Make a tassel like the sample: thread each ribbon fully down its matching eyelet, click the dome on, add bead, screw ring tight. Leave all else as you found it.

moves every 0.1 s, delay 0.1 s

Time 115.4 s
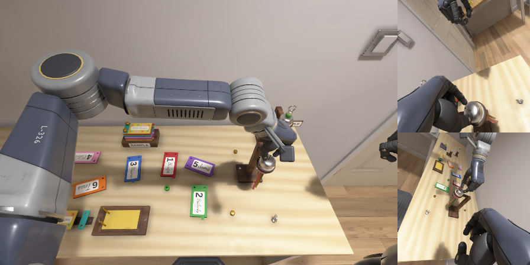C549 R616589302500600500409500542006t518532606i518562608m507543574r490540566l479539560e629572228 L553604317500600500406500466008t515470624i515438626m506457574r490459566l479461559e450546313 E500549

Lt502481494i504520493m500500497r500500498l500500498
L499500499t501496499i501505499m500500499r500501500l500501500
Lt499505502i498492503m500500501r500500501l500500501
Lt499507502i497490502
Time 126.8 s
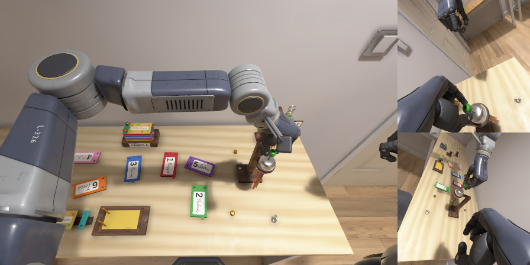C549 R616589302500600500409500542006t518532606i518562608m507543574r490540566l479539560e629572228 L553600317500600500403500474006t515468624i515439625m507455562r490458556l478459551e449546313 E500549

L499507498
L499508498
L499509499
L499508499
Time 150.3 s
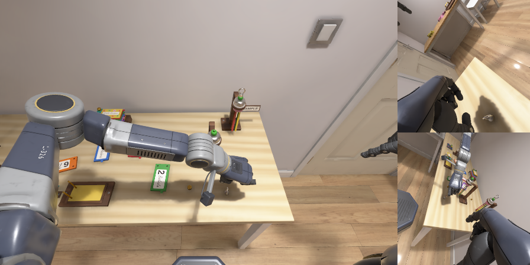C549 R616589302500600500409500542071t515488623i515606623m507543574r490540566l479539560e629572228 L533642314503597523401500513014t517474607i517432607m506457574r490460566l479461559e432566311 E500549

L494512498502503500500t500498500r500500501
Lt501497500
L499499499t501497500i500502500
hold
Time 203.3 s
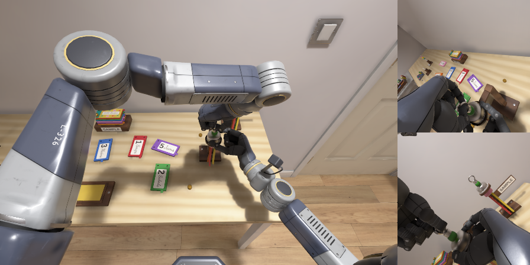C549 R518613340407500537537501593023t517520625i517571625m507545563r490543556l478542551e596621231 L516603340500600500587500451000t518457604i520446607m507456565r490459558l479460553e465538311 E500549

Lt502488493i502514491l500499499
L500500499500501500500t503486491i503516489r500498499
L500500499500510500500t505478483i505523481r500499500
L500501500500523500500t506474478i507526477e485492500
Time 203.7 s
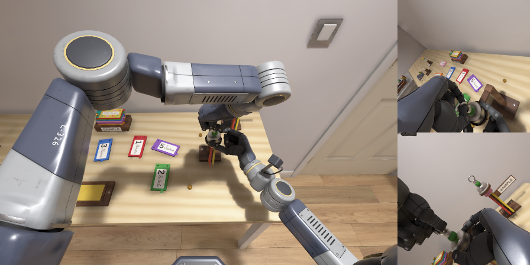C549 R518613340407500537537501593023t516520625i517571625m507545563r490543556l478542551e596621231 L515603340500600500587500450000t517457604i519447607m507455563r490458556l478458551e465538311 E500549

L500501500500536499500t506473477i507526476
L500501500500545499500e463488499
L500501500500552500500t506474476i507527476
L500501500500556500500e449495495
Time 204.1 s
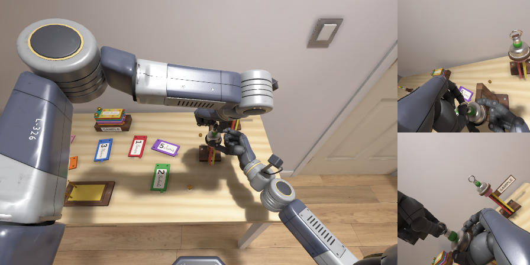C549 R518613340407500537537501593023t516520625i517571625m507545563r490543556l478542551e596621231 L515603340500600500552500415000t517456605i519447607m507455563r490457556l478458551e454533311 E500549

L500501500500556500500e447499492
L500501499500555500500
L500501499500550500500t506474476e457514492
L500501499500543500500
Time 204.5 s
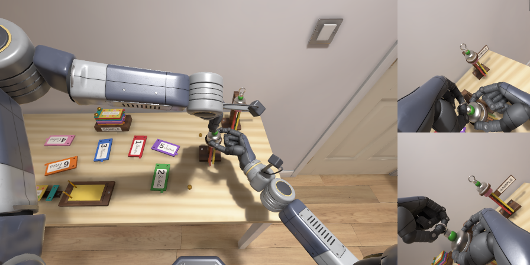C549 R518613340407500537537501593023t516520625i517571625m507545563r490543556l478542551e596621231 L516603341500600500472499404000t517456605i519447607m507455563r490457556l478458551e431533308 E500549

L500501499500539499500e473519495
L499501500500538499500
L499501500501537500500i507528475
L499501500500537500500
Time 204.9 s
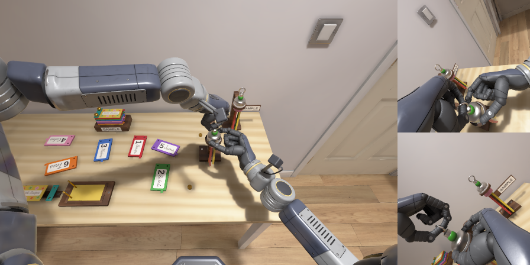C549 R518613340407500537537501593023t516520625i517571625m507545563r490543556l478542551e596621231 L516603341500600500421500439000t517456605i519447607m507455563r490457556l478458551e420541306 E500549

L499501500500539500500t506473475
L499501500500542500500
L499501500500544500500
L500501500500547500500
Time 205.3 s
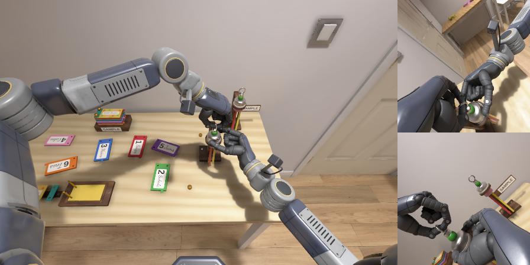C549 R518613340407500537537501593023t516520625i517572625m507545563r490543556l478542551e596621231 L517603341500600500400500493000t517455605i519446607m507455563r490457556l478458551e421557308 E500549

L500501500500549500500e545507514
L500502499500547500500
L499501500500542500500
L499501500500534501500e541492505
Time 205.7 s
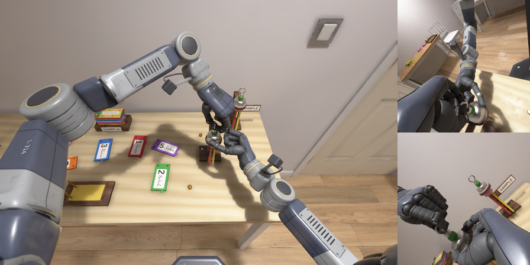C549 R518613340407500537537501593023t517520625i517572625m507545563r490543556l478542551e596621232 L517602340501600500420500560000t517455605i519446607m507455563r490457556l478458551e438561313 E500549

L499501500500525501500t506475476i507528475
L499501500500514501500t504483485i505521484m500500503r500501502l500501501
Lt501499497i501505496m500501506r500501504l501502505
Lt500512502i499493500m499501510r500502508
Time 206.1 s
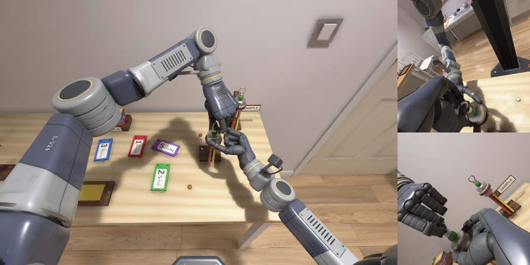C549 R518613340407500537537501593023t517520625i517572625m507545563r490543556l478542551e596621232 L517602340501600500449501586000t517455605i519446607m507455564r490458557l478458551e451559315 E500549

Lt500512502i499492501
Lm500500505r500501505l500500502
Lt499508502m500500502l500500502
hold
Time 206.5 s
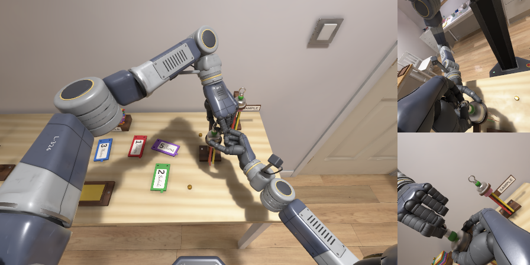C549 R518613340407500537537501593023t516520625i517571625m507545563r490543556l478542551e597621231 L517602340500600500449500586002t518465606i518439608m506457573r490460565l479460556e451559315 E500549

L499499499500498500500t500501500l500500502
L499497499500487500500t500499500
L499494500500475500500
L498492500500463500500l500501501e458501495
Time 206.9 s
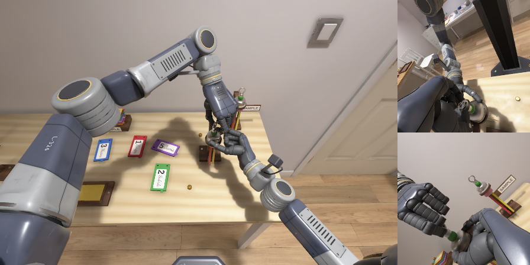C549 R517613340407500537537501593023t516520625i517571625m507545563r490543556l478542551e596621231 L517602340500600500442500581006t517468607i518439608m506457574r490460566l478460559e448559314 E500549

L498491500501454500500e451497492
L498491499501449499500e451494488
L499492499500447499500l501500500e456484486
L499494499500452499500e467471486
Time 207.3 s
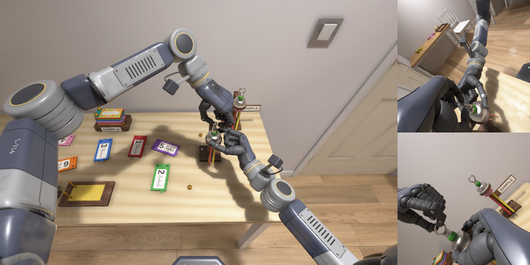C549 R518613340407500537537501593023t516520625i517571625m507545563r490543556l478542551e597621231 L517599341499600501404499528005t517468607i518439608m506457574r490460566l478461560e429558311 E500549

L499497499500457499500e480465488
L499498499500459499500
L499498499500461499500
L499499499499462499500
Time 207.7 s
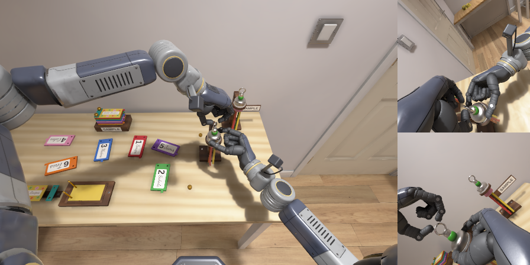C549 R518613340407500537537501593023t516520625i517571625m507545563r490543556l478542551e596621231 L516597341500600500408500461005t517468607i518439608m506457574r490460566l479461560e419544305 E500549

L500500499499461500500e515480501
L500500498500459500500e519505510
L500499499500457500500e524516515
L499499499500452500500
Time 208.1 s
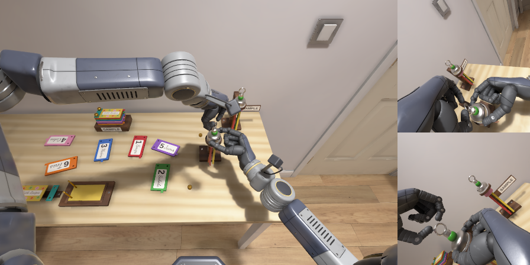C549 R518613340407500537537501593023t516520625i517572625m507545563r490543556l478542551e596621231 L516598341500600500446500416005t517468607i518439608m506457574r490460566l479461560e424536306 E500549

L499500498500446500500
L500500498500445500500e554496509
L500501498500447501500e554494504
L500504498500451501500e549500502
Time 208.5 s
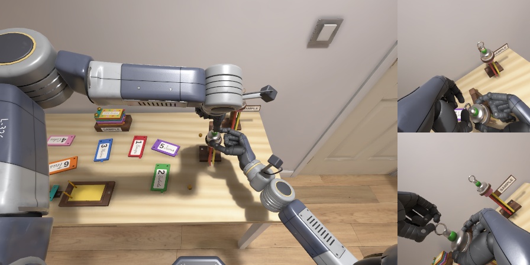C549 R518613340407500537537501593023t516520625i517572625m507545563r490543556l478542551e596621231 L516598340501600500521500402005t517468607i518439608m506457574r490460566l479461560e443536311 E500549

L500507497499456500500e542506501
L499511497499463500500e534503498
L499511498500470501500e528503497
L499507498500481501500e518503498
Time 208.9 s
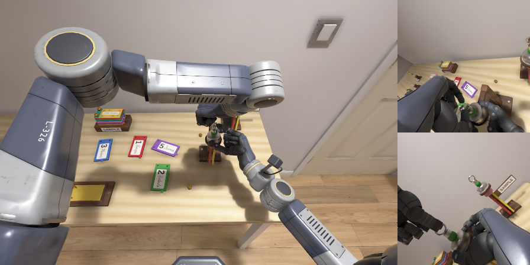C549 R517613340407500537537501593023t516520625i517571625m507545563r490543556l478542551e596621231 L516601340500600500577500436005t517468607i518439608m506457574r490460566l479461560e461537311 E500549

L499503498500492500500e507500499
hold
hold
Lt500499500i500501500
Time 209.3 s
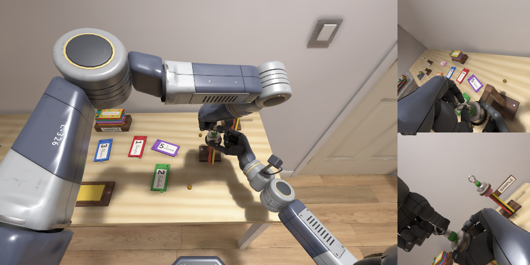C549 R518613340407500537537501593023t516520625i517571625m507545563r490543556l478542551e596621231 L516603340500600500587500451005t517468607i518439608m506457574r490460566l479461560e465537310 E500549

Lt500495500i500505500
L500501499
Li501505500
Li501505500
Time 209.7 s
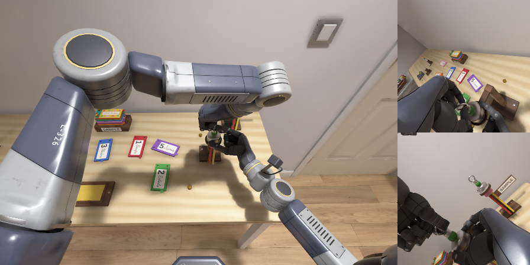C549 R518613340407500537537501593023t516520625i517571625m507545563r490543556l478542551e596621231 L516603340500600500587500451000t517464607i518443608m506457573r490460566l479461560e465537310 E500549

Lt500499500i501505500
Lt500498500i500504500
Lt500496499
Lt500496499i500501499
L500501499500507500500t500499499i500502499
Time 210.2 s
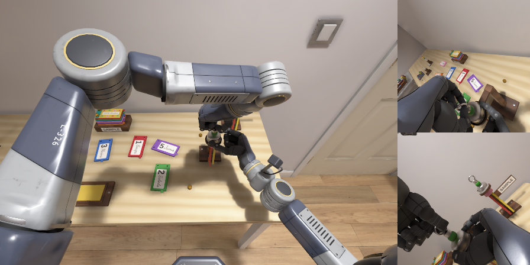C549 R518613340407500537537501593023t516520625i517571625m507545563r490543556l478542551e596621231 L516603340500600500587500451000t517462607i519448609m506457573r490460566l479461560e465537310 E500549

L499501499500516500500t501496498i501505497m500500499r500500499l500500499
L499501500499527500500
L499501500499537500500t500496497i501506496m500500499r500500498l500500498e472488499
L499501500500544500500t500495497i501507496m500500498
